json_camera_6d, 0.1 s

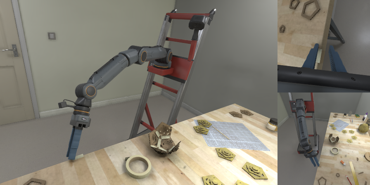R -279 258 651, -16 96 -22, -55 10 83, 33. Camera 521, 8 -92 -39
{"arm": {"position": [-0.279, 0.258, 0.651], "rotation": [-0.821, -0.250, -0.514, -0.550, 0.099, 0.829], "gripper": 0.033}}

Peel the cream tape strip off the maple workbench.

{"arm": {"position": [-0.278, 0.254, 0.649], "rotation": [-0.819, -0.250, -0.516, -0.550, 0.091, 0.830], "gripper": 0.033}}
